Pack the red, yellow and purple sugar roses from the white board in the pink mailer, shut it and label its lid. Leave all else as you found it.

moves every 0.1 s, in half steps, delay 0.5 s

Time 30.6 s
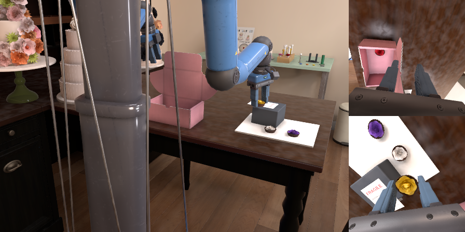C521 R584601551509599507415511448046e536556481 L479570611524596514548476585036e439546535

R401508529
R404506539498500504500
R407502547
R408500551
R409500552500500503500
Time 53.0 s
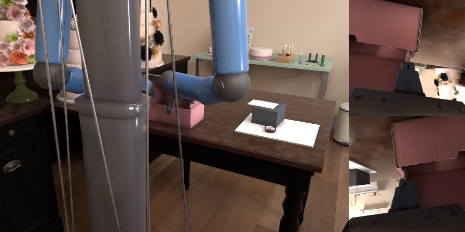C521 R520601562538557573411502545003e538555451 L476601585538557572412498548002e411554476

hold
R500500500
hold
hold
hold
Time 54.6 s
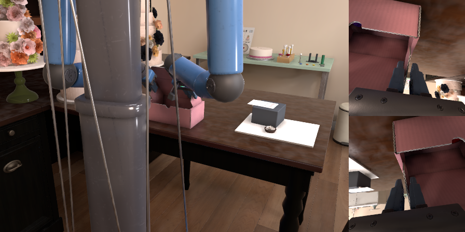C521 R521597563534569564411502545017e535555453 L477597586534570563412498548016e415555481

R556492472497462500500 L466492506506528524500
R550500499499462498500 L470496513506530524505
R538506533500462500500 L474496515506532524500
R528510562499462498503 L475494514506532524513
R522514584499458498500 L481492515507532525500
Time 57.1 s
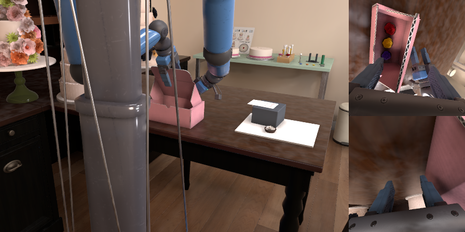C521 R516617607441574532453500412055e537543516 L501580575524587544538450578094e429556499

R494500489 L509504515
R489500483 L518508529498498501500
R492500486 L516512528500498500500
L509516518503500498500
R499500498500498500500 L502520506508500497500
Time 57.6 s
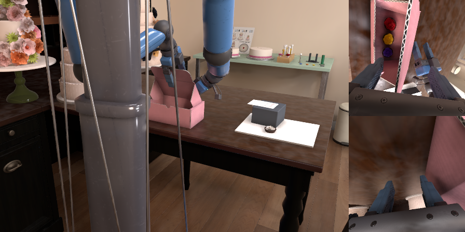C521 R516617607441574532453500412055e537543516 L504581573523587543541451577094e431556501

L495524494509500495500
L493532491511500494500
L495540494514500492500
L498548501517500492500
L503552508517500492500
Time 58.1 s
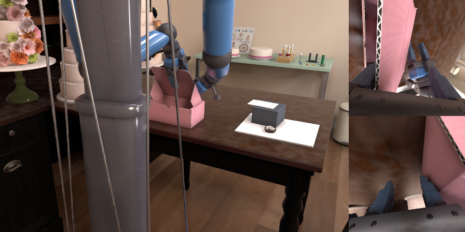C521 R515617605441574532453500412054e536545512 L507584579524586544541450576094e434556504

L507550515517500492500
L509544518517500492500
L511534524518500491500
L514524527521500488500
L515512529526498485500
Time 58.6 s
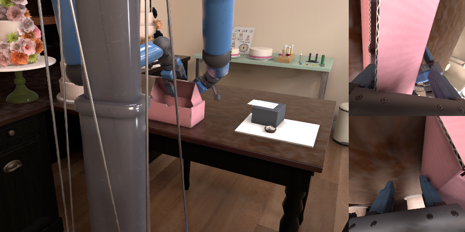C521 R515616605441574532453501412054e536545513 L506592576529579554537439570094e427557497

L512500521525500486500
L497484492504500499500
R499500498 L479470463481500512500
L470456445469500516500
L468444439467500516492
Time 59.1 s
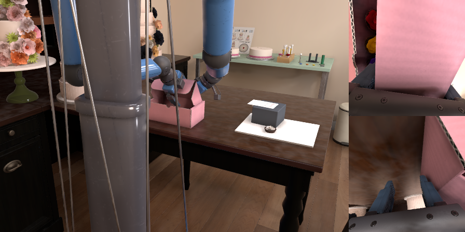C521 R515616605441574531453500412054e536545513 L509602582535566567531425558094e424557495

L469428440471500515500
L473416445475500514484
L479414456477500513500
L488420474479502512480
L506444511485502509500
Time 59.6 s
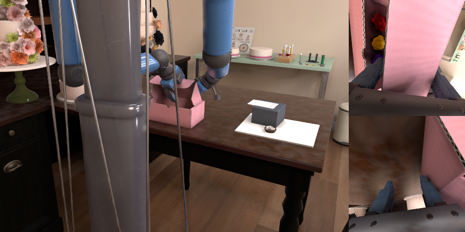C521 R515617604441574531453500412055e536545512 L505594576532572561534431564094e421557493

L521472537489500506500
L517488532
hold
hold
hold
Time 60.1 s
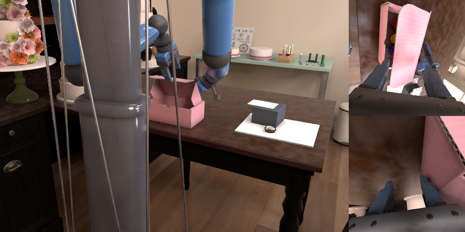C521 R515617604441574531453500412055e536545512 L499573565524587544541450576070e425557496

hold
hold
R502500503 L503520500
L502540499
R501500502 L496544495
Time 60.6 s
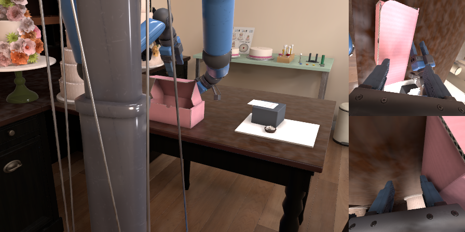C521 R515617605441574531453500412055e536545512 L502571571522588541541453578070e433556502

L493542491
L495542491
L498544494
L501544502
L503544508
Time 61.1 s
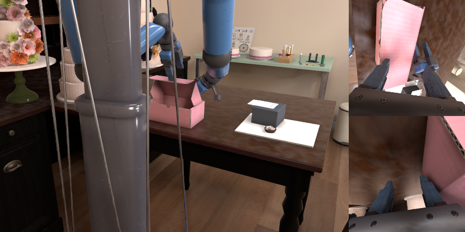C521 R515617605441574531453500412055e536545513 L502577570522588541541453578070e432556501

L507540515498500501500
L510538520495500504500
L514532525489500506500
L513526523483500508500
L508524517479500512500
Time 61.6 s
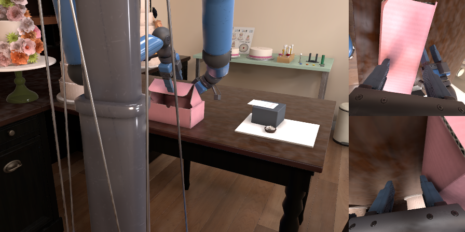C521 R515617605441574531453500412055e536545513 L502588569522588541541453578070e428557498

L503524508475500514500
L501522502477500513500
L499522498486500508500
L497524492502500499500
L494522489514500492500
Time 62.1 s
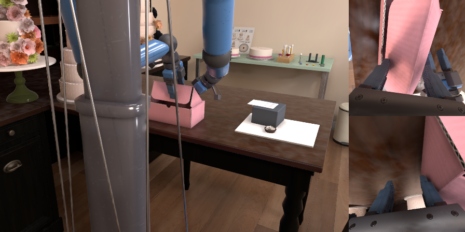C521 R515617605441574531453500412054e536545513 L504597574517593531544464583071e434556503

L494514492512500493500
L496506495
hold
hold
hold
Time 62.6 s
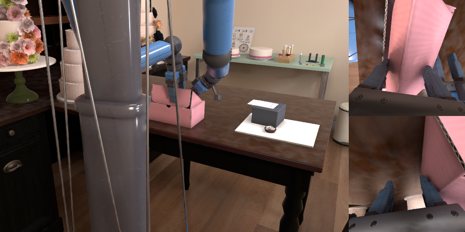C521 R515617605441574531453500412055e536545513 L505603574512597522545474585072e439554509

hold
L492506486495500504523
L486510475492500506500
L487514477489500506500
R502498499499498498500 L492516483488500507500
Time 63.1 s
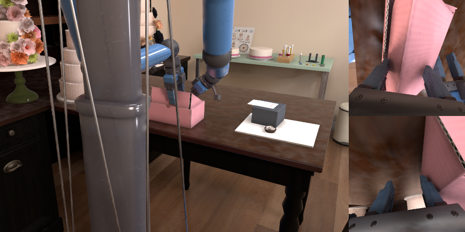C521 R515617605441574531453500412055e536545513 L504603574514595526545470584071e436555506

R510492497494488489500 L495516491486500508500
R522484496491476479500 L498518494486500508500
R534478494487466470500 L498518497488500507500
R538476491483460465500 L499518498489500506500
R540476487482458463500 L500518500492500503500
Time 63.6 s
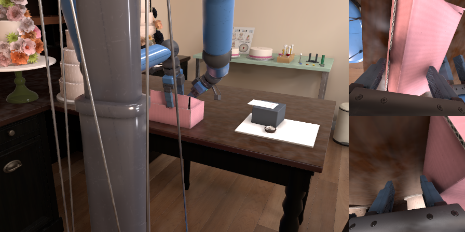C521 R515617605441574531453500411055e536545513 L502605570511597521545476586093e435555505

R544480481482456463500 L499516498494500502500
R544482479482456463500 L499510498
R547484479483456462503 L499502498
R549490475483456462500 L497480500
R550492474482456461500 L496456505498500501487
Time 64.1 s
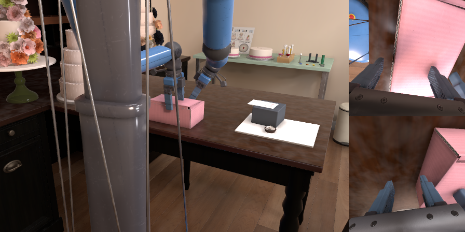C521 R523611603456589508480498402055e537540521 L502609569506599511546487588094e439554508

R551494471482458461500 L491450527494500499500
R551494471483458462500 L481458550493502498470
R551496471482458463500 L471472568489502496500
R549494472482456463500 L467484578488500494469
R550494474483456462500 L465490585488500494500
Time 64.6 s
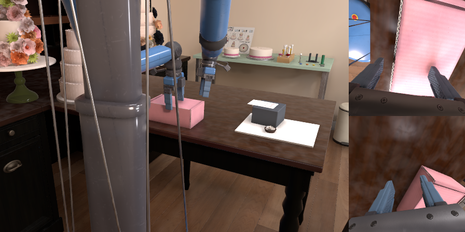C521 R536608597492598481517483403055e534533530 L501607569505599509546489588094e439554509

R550494474483458462500 L466490584489500496486
R550492474483458462500 L471490573490500497500
R550492476483458462503 L477492556492500496500
R550490476483458462500 L488494530
R547488479483458462500
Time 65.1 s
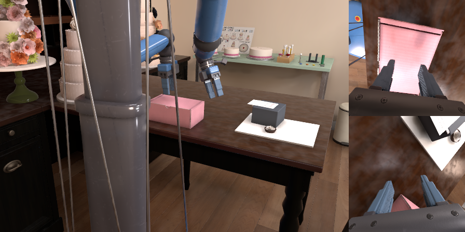C521 R550606589536589472544457421058e529534529 L495599586509600500547495588048e442551520

R544490479484460467500 L499500498
R539490482486464468500
R532492486489468473500
R523494490491476479500
R514498495496488488500
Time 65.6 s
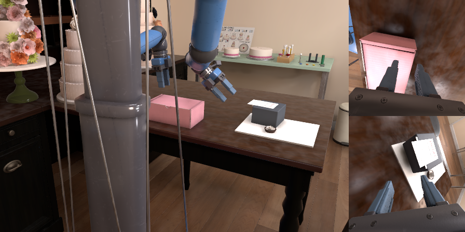C521 R563604583573565481550430449058e525542518 L489597601512599493547500588036e444545534

hold
R500498500500500500500
hold
hold
R521510504
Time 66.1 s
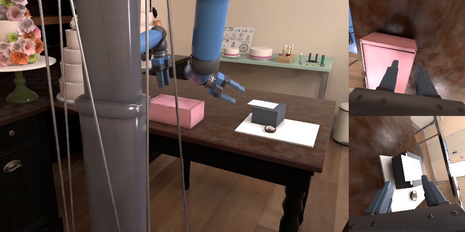C521 R572602579590544499542414472061e525549505 L489597600512599493547500588036e444545534

R541520511
R549518511
R545512506
R542506503
R537500499 L500498500
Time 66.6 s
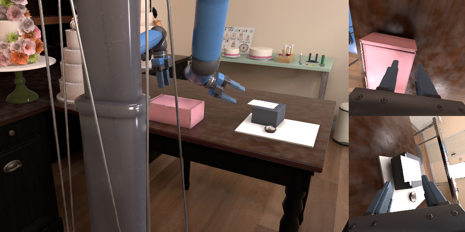C521 R573602579590543500542413472061e525550504 L489597600512599493547500588036e444545534

R522498498
hold
R500500500
R500500500500500500460
R500500500500500500460
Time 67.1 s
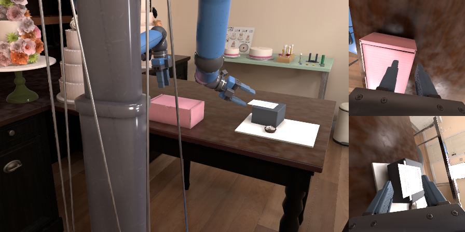C521 R585605581590544499542413472061e529548508 L489597601512599493547500588036e444545534

R500500500500500500460
R499498498500500500460
R499498498500500500460
hold
hold
hold
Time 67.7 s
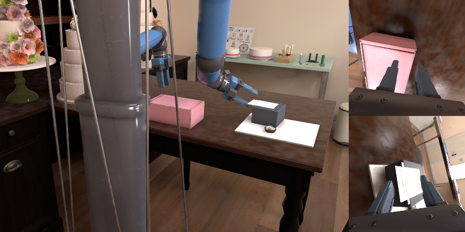C521 R587605581590544499542414472049e530548508 L489597601512599493547500588036e444545534

hold
hold
R502482499
R503458498
R505430496
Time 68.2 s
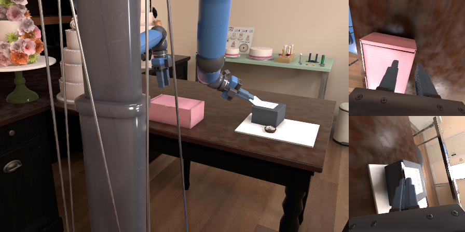C521 R587605581590543499542413472000e530548508 L489597601512599493547500588036e444545534

R502416493502506499500
R491422489502524499500
R477440487500540500500
R464464490500552500500
R458480492503554500500
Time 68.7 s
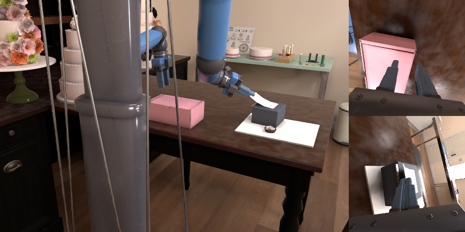C521 R588599581590544499542414472000e530549506 L489597601512599493547500588036e444545534

R452490497522540508500
R446496502542522518500
R449500499550516522500
R456500501550516525500
R461500505550520525500
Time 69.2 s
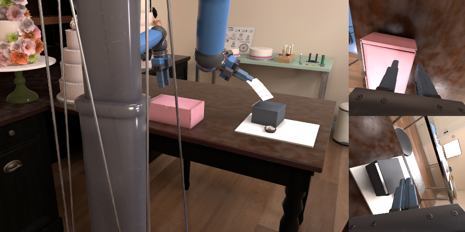C521 R582583578585544472531414460000e530545513 L489597601512599493547500588036e444545534

R465502507548524526500
R468504507545526526500
R468502507542530525500
R468500504540534525500
R468500502536536527500
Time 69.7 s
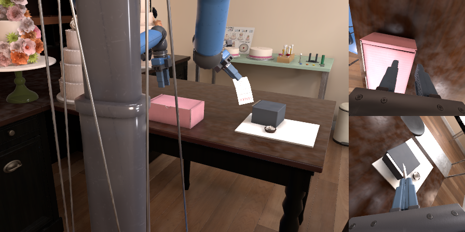C521 R569582578568570478533444424000e528545513 L489597600512599494547500588036e444545534

R471500502533538530500
R472500504529540531500
R471500505524542532500
R471500505522542531500
R471500502518544534500
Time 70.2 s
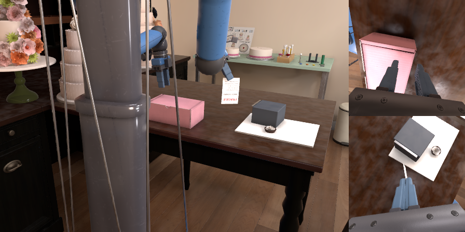C521 R560583580545589495515487402000e529549506 L489597601512599493547500588036e444545534

R473500501514546535500
R473498501510546535500
R473496501508544537500
R474496502504544538500
R474498502499544538500
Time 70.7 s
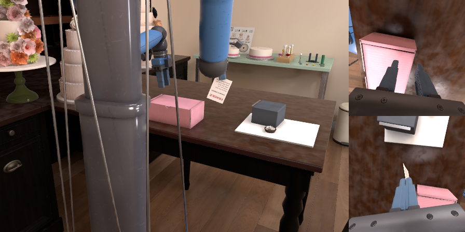C521 R552583581517598507476511403000e532550502 L489597601512599493547500588036e444545534

R473498501497544538500
R471496502494544538500
R470496500489542539500
R472496499485540539500
R470496500481538540500
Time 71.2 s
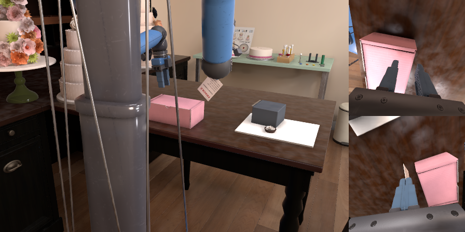C521 R544583581487598513435501424000e535551500 L489597601512599493547500588036e444545534

R470496500478536540500
R467496500475534540500
R466496498472532542500
R466496498469528542500
R465496497466522541500
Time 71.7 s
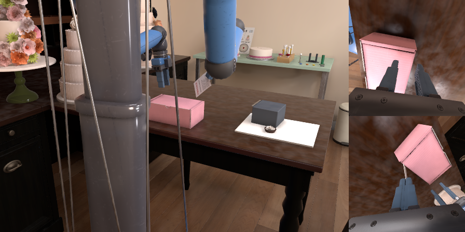C521 R536582582458589514416467456000e537551500 L489597601512599493547500588036e444545534

R462498497466518541500
R458502497464514538500
R451512495464506533500
R444522493468498524500
R440526491478492514500
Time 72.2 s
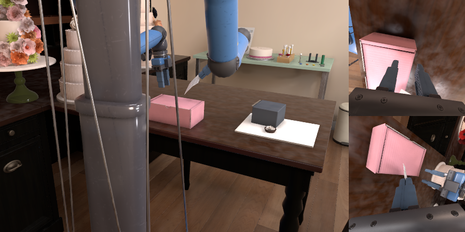C521 R527581582430571509429430495000e540550501 L489597601512599493547500588036e444545534

R443526491489490506500
R465516494497494502500
R488506497
hold
hold
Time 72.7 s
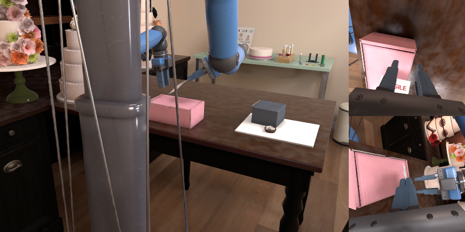C521 R514584580412548495453415524000e541547507 L489597601512599493547500588036e444545534

R502516496
R501532494 L501502494
R507536492 L507510464
R514534492 L517518434
R517534489 L519528427
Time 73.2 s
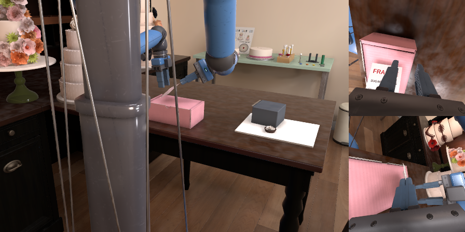C521 R507587579412546490453415525000e539547509 L489597601512599493547500588036e444545534

R515534491 L518534438
R512536493 L510536464
R508534497 L503534490
R504522499 L500526500
R501508502500500500512 L498516501
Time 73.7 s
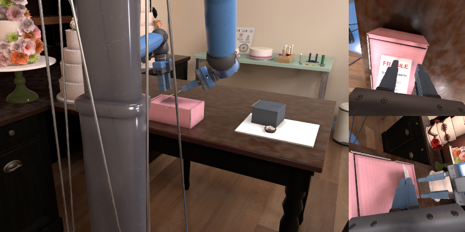C521 R509596578411546490454415525000e540546509 L491600591512599494547500588036e443548528

L499510498
hold
hold
hold
hold
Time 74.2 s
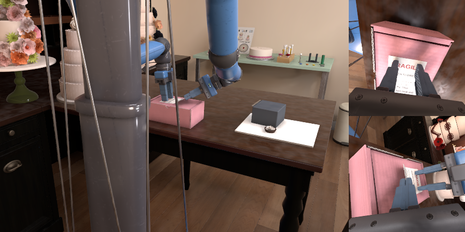C521 R512604576411545490454415525000e542545512 L493608585512599494547500588036e442551522

hold
hold
hold
hold
R500500503
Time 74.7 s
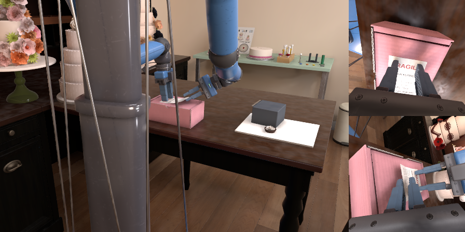C521 R512603576411545491454415525012e542544512 L493608585512599494547499588036e441551522

hold
hold
hold
R512492496
R523484490
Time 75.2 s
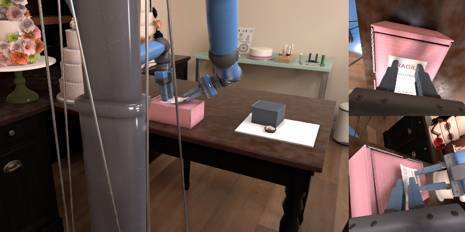C521 R512603576411545491454415525012e542545512 L493608585512599494547499588036e441551522

R529480485
R534482482498498497510 L494508502
R538490483502500486500 L496496501
R541502481503500475519 L502486499
R543506480502500470500 L532484483
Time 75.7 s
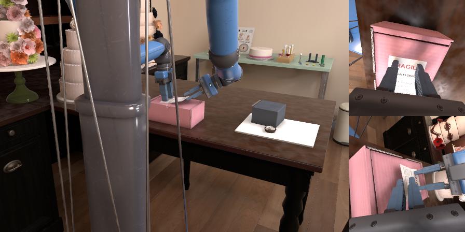C521 R513602576411545491454415525012e542545512 L494608585513599494547499588036e441551522

R543506480502500470528 L558490468
R544506476502500470500 L544504476
R541504478502498473500 L517516489
R524504489502498483500 L503518498
L498512501
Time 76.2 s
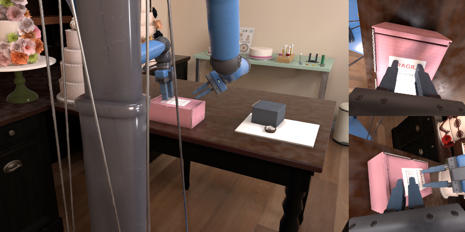C521 R523600571418557492443421524017e542548504 L494606584512599494547500588036e442551522

R498500501499500498500 L498510501
L498508501
L498498501
R501502502 L503488498
L532484483
